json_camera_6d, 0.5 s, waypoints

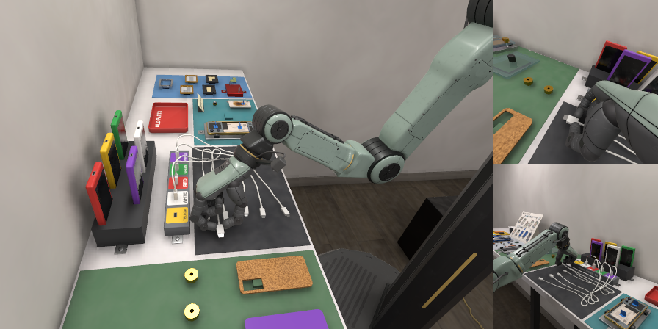R -63 145 645, 0 95 32, -98 6 -16, 3, tips 23 39 128, 24 70 131, 8 53 78, -14 51 69. Base. Camera 532, 9 -79 -61
{"arm": {"position": [-0.063, 0.145, 0.645], "rotation": [0.174, 0.315, -0.933, -0.985, 0.060, -0.164], "gripper": 0.003, "thumb": [0.023, 0.039, 0.128], "index": [0.024, 0.070, 0.131], "middle": [0.008, 0.053, 0.078], "ring": [-0.014, 0.051, 0.069]}, "base": [0.000, 0.000, 0.000]}

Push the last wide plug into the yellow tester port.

{"arm": {"position": [-0.065, 0.121, 0.630], "rotation": [0.307, 0.416, -0.856, -0.947, 0.049, -0.316], "gripper": 0.000, "thumb": [0.023, 0.045, 0.126], "index": [0.025, 0.064, 0.128], "middle": [0.008, 0.054, 0.076], "ring": [-0.014, 0.052, 0.068]}, "base": [0.000, 0.000, 0.000]}
